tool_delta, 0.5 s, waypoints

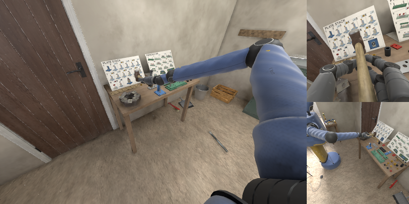R -106 435 872, -60 36 71, 79 39 47, 3, tips 0 -10 173, 15 28 180, -15 4 174. Base. Head -14 38. Camera 1382, 0 62 78, 100 0 0

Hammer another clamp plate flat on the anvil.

R432537534500504500497t500517491i500468489m500491496 B500500500
